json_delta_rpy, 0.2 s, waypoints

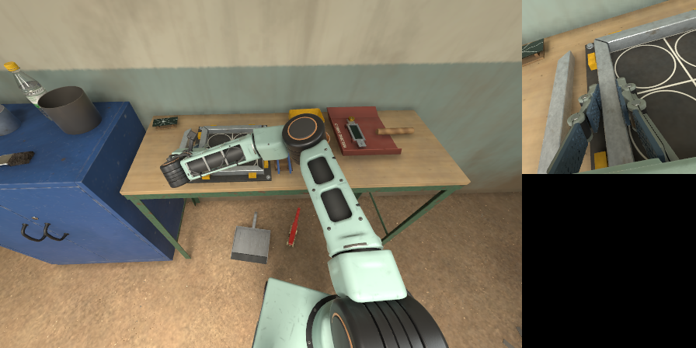R 507 537 854, 82 25 -52, 29 -96 0, 24. Base. Camera -8 154 1454, 59 16 -79, 26 -97 0

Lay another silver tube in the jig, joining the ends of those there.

{"arm": {"position": {"x": -0.2, "y": 0.1, "z": 0.0}, "rotation": {"roll": 0.0, "pitch": 0.0, "yaw": 0.1}, "grip": 0.28}, "base": {"forward": 0.2, "left": 0.0, "turn_left": 0.0}}
